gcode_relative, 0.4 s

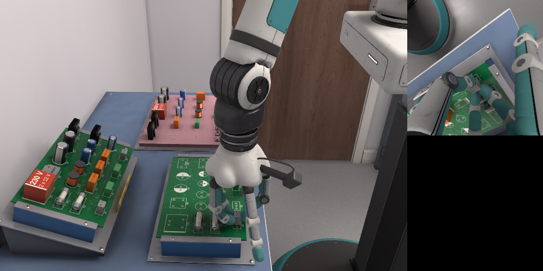R 427 338 53, -1 2 -100, 100 2 -1, 9, tips 0 -13 146, 95 -31 143, 8 10 146, -7 10 146, -90 -29 145. Base. Camera 455 846 516, 5 -86 -51, -100 -5 -1

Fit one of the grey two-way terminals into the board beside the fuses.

G91 G1 X-0.9 Y0.4 Z-4.5 A0.0 B0.1 C0.5 S0.0
